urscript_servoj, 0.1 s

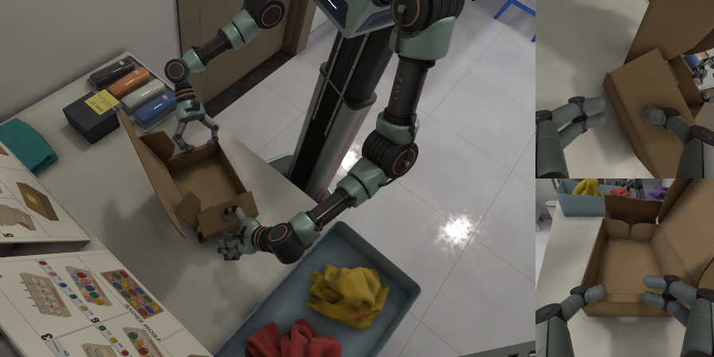R joints 2 -4 65 59 -73 -27, 410 -5 85, 8 86 -51, 99 1 16, 44, tips 0 -31 130, 12 30 131, -12 30 131. L joints 1 23 70 73 -64 41, 468 266 91, 33 -64 -70, -47 -75 46, 45, tips 0 32 129, 12 -31 130, -12 -31 131. Torso joints 921. Base. Camera 673 627 1080, -34 -39 -86, -87 48 12
servoj([0.0404, -0.0642, 1.1376, 1.0356, -1.2769, -0.4778]) # right
rq_move(166) # right
set_thumb([0.000, -0.031, 0.130]) # right
set_index([0.012, 0.030, 0.131]) # right
set_middle([-0.012, 0.030, 0.131]) # right
servoj([0.0142, 0.3971, 1.2239, 1.2678, -1.1182, 0.7083]) # left
rq_move(163) # left
set_thumb([0.000, 0.032, 0.129]) # left
set_index([0.012, -0.031, 0.130]) # left
set_middle([-0.012, -0.031, 0.131]) # left
set_torso([0.921])
set_base([0.000, 0.000, 0.0000])

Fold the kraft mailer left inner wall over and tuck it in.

servoj([0.0475, -0.0606, 1.0973, 1.0462, -1.2572, -0.5103]) # right
rq_move(168) # right
set_thumb([0.000, -0.031, 0.132]) # right
set_middle([-0.012, 0.027, 0.131]) # right
servoj([0.0088, 0.3851, 1.2375, 1.2475, -1.1102, 0.7540]) # left
rq_move(162) # left
set_thumb([0.000, 0.032, 0.130]) # left
set_index([0.012, -0.031, 0.131]) # left
set_torso([0.920])
set_base([0.000, 0.000, 0.0001])
